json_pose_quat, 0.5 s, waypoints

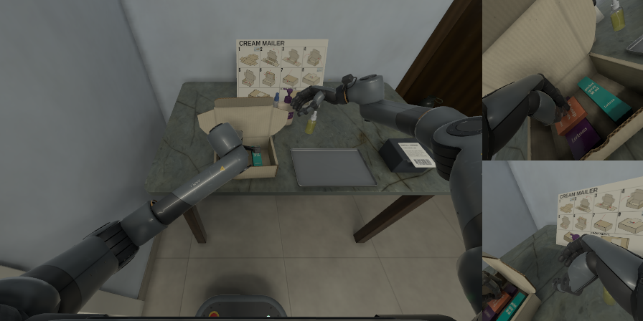R 735 -209 909, -18 73 -65, 97 24 0, 36, tips 17 21 124, 26 73 125, 6 73 125, -15 73 121. L 613 17 801, 10 -1 -99, -99 9 -10, 0, tips 15 -46 121, 24 -50 124, 6 -50 123, -13 -51 121. Base. Head 0 50. Camera 123 0 1332, 65 0 -76, 0 -100 0
{"right": {"position": [0.735, -0.209, 0.909], "rotation": [0.327, -0.561, -0.715, -0.256], "gripper": 0.036, "thumb": [0.017, 0.021, 0.124], "index": [0.026, 0.073, 0.125], "middle": [0.006, 0.073, 0.125], "ring": [-0.015, 0.073, 0.121]}, "left": {"position": [0.613, 0.017, 0.801], "rotation": [0.033, -0.674, 0.737, -0.039], "gripper": 0.000, "thumb": [0.015, -0.046, 0.121], "index": [0.024, -0.050, 0.124], "middle": [0.006, -0.050, 0.123], "ring": [-0.013, -0.051, 0.121]}, "base": [0.000, 0.000, 0.000], "head": [0.002, 0.871]}

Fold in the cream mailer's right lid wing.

{"right": {"position": [0.747, -0.147, 0.904], "rotation": [0.329, -0.569, -0.708, -0.259], "ring": [-0.015, 0.074, 0.121]}, "left": {"position": [0.613, 0.018, 0.782], "rotation": [0.030, -0.674, 0.738, -0.028], "thumb": [0.022, -0.076, 0.104], "index": [0.022, -0.030, 0.114], "middle": [0.006, -0.040, 0.118], "ring": [-0.013, -0.052, 0.121]}, "head": [0.002, 0.869]}
